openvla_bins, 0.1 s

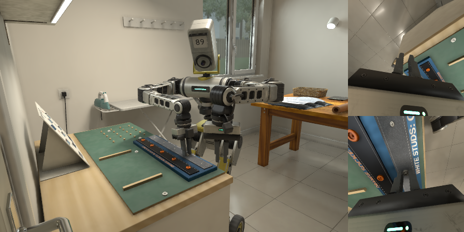R 59 165 962, 11 98 14, 82 -17 54, 16. L 156 140 702, 4 97 25, -96 -3 26, 14. Base. Camera 1245, -4 -97 -25

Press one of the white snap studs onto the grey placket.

128 128 128 128 128 128 0 128 128 128 128 128 128 32 128 128 128
